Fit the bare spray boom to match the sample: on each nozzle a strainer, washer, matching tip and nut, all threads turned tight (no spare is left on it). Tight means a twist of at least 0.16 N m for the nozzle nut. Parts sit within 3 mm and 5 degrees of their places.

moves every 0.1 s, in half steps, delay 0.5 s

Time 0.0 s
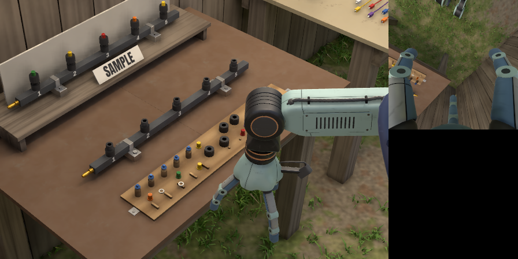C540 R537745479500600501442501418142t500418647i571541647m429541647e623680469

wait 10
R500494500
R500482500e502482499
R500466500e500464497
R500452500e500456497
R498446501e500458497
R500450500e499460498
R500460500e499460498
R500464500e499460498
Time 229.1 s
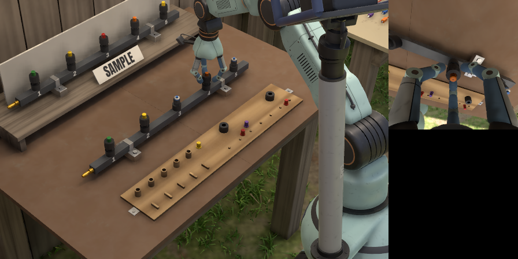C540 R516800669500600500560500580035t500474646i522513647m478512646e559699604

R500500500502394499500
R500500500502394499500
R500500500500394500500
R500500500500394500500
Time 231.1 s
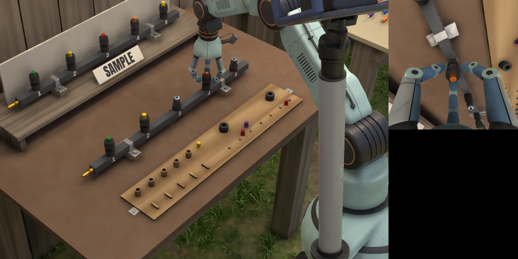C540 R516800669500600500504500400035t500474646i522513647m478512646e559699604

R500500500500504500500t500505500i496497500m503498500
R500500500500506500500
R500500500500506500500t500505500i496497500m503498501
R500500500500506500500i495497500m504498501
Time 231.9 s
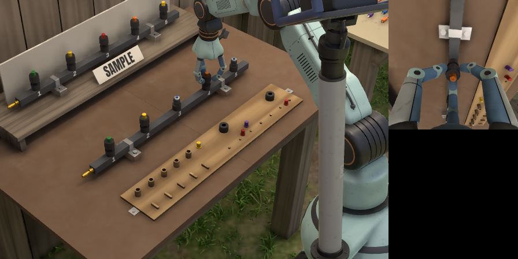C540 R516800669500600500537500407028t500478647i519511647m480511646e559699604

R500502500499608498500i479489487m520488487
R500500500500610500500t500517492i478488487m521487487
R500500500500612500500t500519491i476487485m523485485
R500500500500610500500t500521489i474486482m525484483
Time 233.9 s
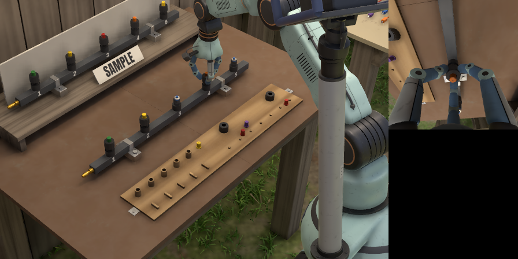C540 R516801669500600500489500599023t500481646i517509646m484511646e559699604

R502500499500614500500
R502500499500612500500
R502498499498610501500
R502500499498612501500
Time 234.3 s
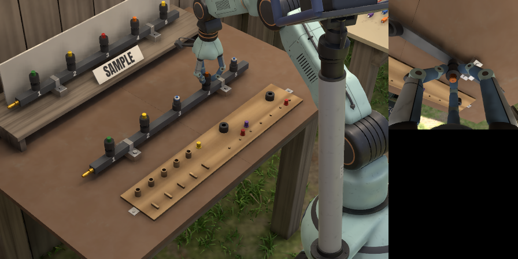C540 R516801669500600500566500575023t500480646i517509646m484511646e559699604

R500500500500614500500
R499498498499604498500
R499498498500564500500
R500500500500524500500
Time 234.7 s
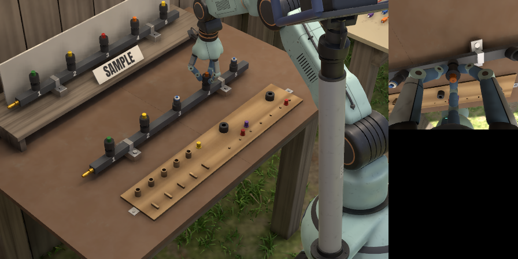C540 R516801669500600500600500501022t500480646i517509646m484511646e559699604

Rt500518491i476489485m522485486
Rt500514493i480492489m517488489
Rt500511496i485494493m514491493
R500498500500498500500t500504499i495497498m505497498
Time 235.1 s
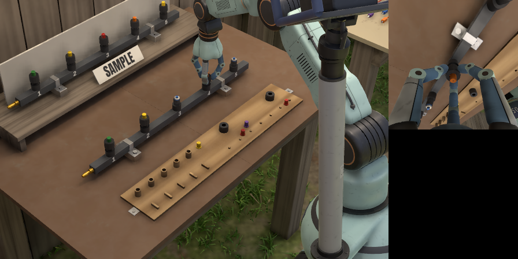C540 R516801669500600500572500431022t500480646i516509646m484511646e559699604

R499498498500496500500t500499500i501500500m499500500
R499500498500492500500t500497500i503501500m498501500
R500500500500484500500t500496499i503502499m497502499
R500500500500452500500
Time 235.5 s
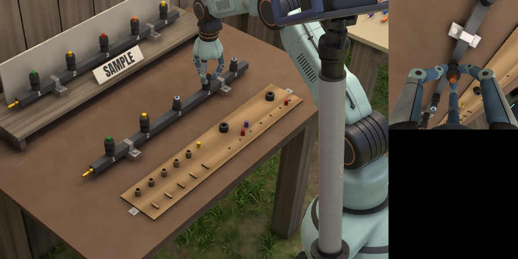C540 R516801669500600500569500428023t500480646i516510646m483511646e559699604

R500500500500416500500t500499500i502501500m498501500
R500500500500400500500t500499500i503501500m498501500
R500500500500398500500t500499501
R502500499501398502500
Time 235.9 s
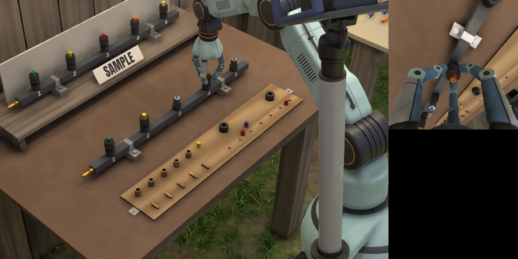C540 R516801669500600500574500432029t500477646i519511647m481512646e559699604

R500500500501396502500
R500500500500396500500
R500502500500396500500m499500501
R500500500500398500500
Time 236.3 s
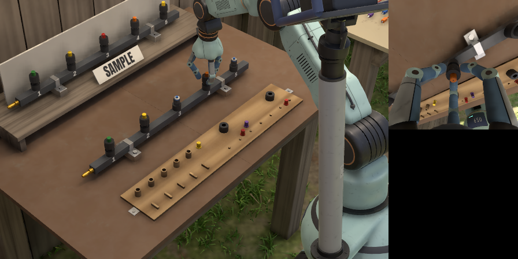C540 R516801669500600500600500494034t500475646i522512646m479513646e559699604

R501500502500396500500
R500500500500398500500
R500500500500396500500
R500500500501398502500
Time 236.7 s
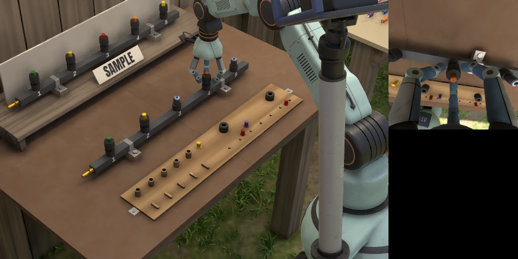C540 R516801669500600500576500565035t500474647i523512646m478514646e559699604

R500500500501398502500
R500500500500398500500
R500500500500396500500
R500500500500398500500
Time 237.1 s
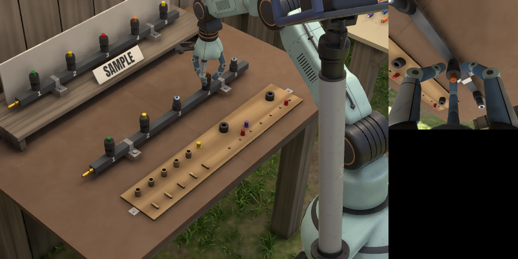C540 R516801669500600500518500598036t500474647i523512646m477514647e559699604

R500500500500396500500
R500500500500398500500
R500500500500398500500
R500500500503396500500
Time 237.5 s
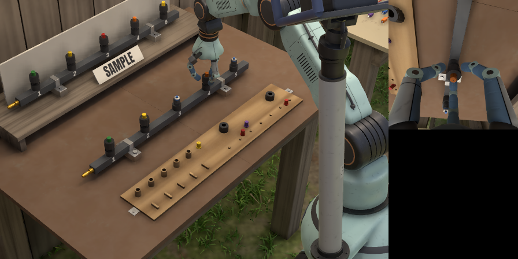C540 R516801669500600500437500578036t500474647i523512646m477514647e559699604

R500500500501404502500
R500500500500440500500
hold
hold
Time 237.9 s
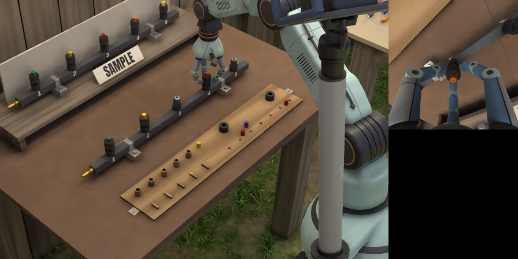C540 R516801669500600500401500512036t500474647i523512646m477514647e559699605

R500500500500500500500
hold
hold
R500500500500502500500t500505500i496498501m505497500
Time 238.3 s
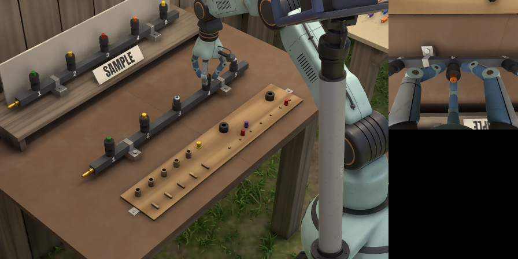C540 R516801669500600500406500467036t500474647i523513646m477514647e559699604

R500500500500504500500
R500500500500506500500t500505500i496498500m505497500
R500500500500508500500t500505500i495497500m505496500
R500500500500510500500t500501500i494497500m501499500
R500500500500516500500t500504498i495497498m506496497
R500500500500548500500t500512494i485492491m516490491
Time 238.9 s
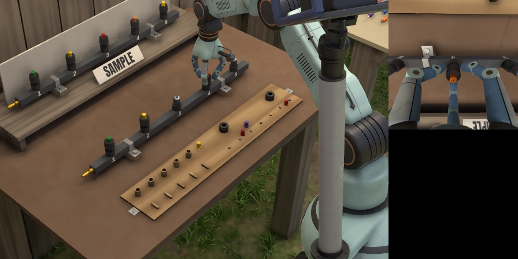C540 R516801669500600500405500468030t500478647i521511647m480512647e559699604

R500500500500582500500t500517492i480490488m521487488
R500500500500600500500
R500498500500602500500t500516492i480490488m520487488
R500498500500602500500t500518491i477488486m522485486
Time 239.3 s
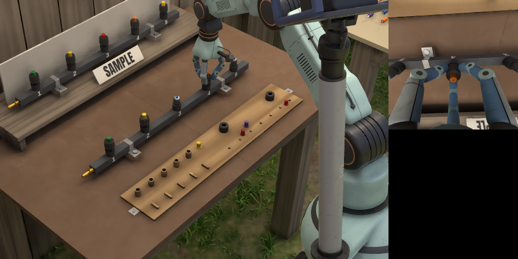C540 R516801669500600500403500476026t500479647i518510648m482511648e559699604

R500498500500602500500t500520490i475487484m524484484
R500498500498602501500t500521489i474487483m525483482
R500498500498602501500
R500498500500602500500
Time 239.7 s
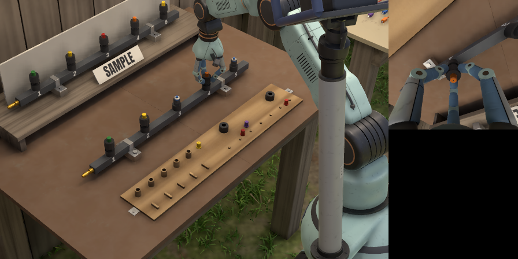C540 R516801669500600500409500542023t500481646i518509647m484511647e559699604

R500498500499602498500
R500498500500604500500
R500498500500604500500t500515493i479492489m518486489
R500498500500602500500t500517492i476493487m517483488
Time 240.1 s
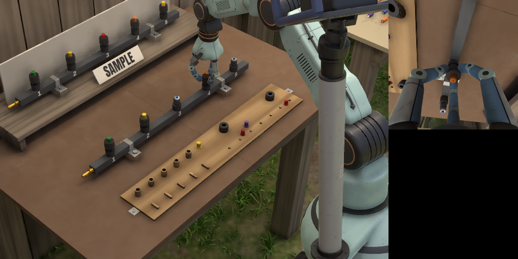C540 R516801669500600500464500593023t500481646i518509646m484511646e559699604

R498498501500602500500t500519490i472493485m518480486
R498498501500602500500t500521488i468493482m519477484
R500498500500598500500t500521489i469497484m518474484
R503496500500564500500i469501485m515469484
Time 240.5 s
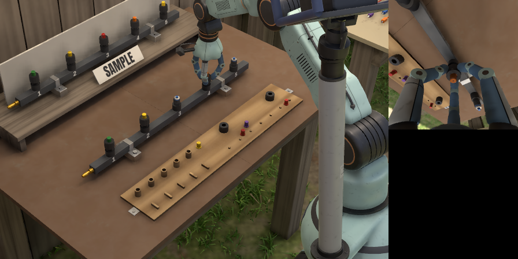C540 R516801669500600500539500592023t500481646i520506646m487513646e559699604

Ri470506486m513465483
R505496496i471508487m512464483
Rt501521489i471509487m512463482
Rt501516492i477506490m510471487
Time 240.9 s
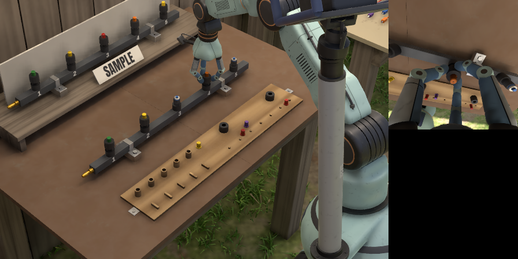C540 R515801669500600500591500542022t500482646i518498644m491519645e559699605

Rt500506498i493500498m505491497
Rt500499500i501499500m500501500
Rt500497500i502500500m497502500
Rt500496499i503502499m495502500
R502500499500500500500
Ri501502499
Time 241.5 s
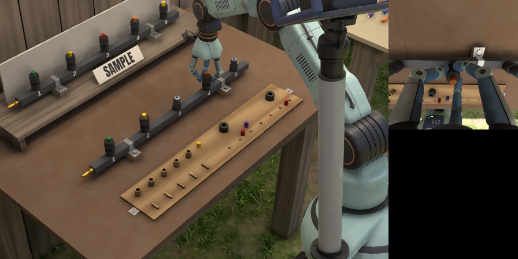C540 R516801669500600500594500533022t500481646i517500645m490518645e559699605

Rt500501500i500502500
R500498500t500501500i500501500
R500492500
R500484500
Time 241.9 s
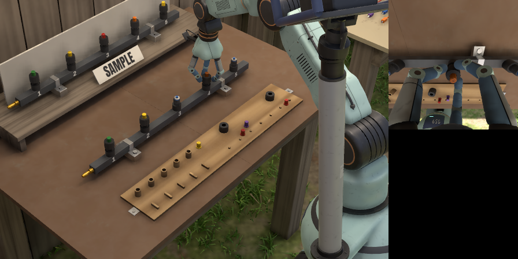C540 R516801669500600500595500532029t500478646i522499645m488520645e559699604

R500472500i501501500m499500500
R502462499t500499500i500504501m497498500
R506460489500494500500t500499501i500507502m495495501
R513466478500488500500t500498501i499508502m495493501
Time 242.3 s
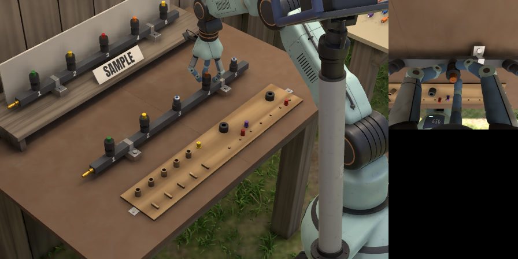C540 R516800669500600500595500532031t500477646i522501644m486521645e559699604

R525482459500484500500i499507501m496494501
R539500439500484500500
R549518422500486500500i500503500m498498500
R555532414499486498500m499499500
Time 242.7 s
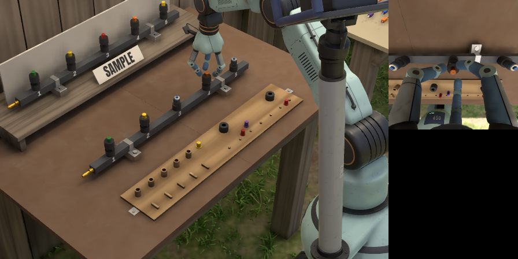C540 R517793668500600500594500534032t500476646i522504645m483519646e561695602

R557540413499484498500
R554542413500484500500
R552544414500484500500
R550542421499484498500
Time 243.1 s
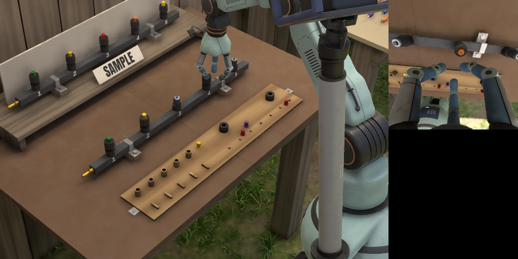C540 R524792656499600501590500545033t500475647i521511646m479513647e566685593

R543538433499486498500
R535534448499486498500
R520526469
R510520484
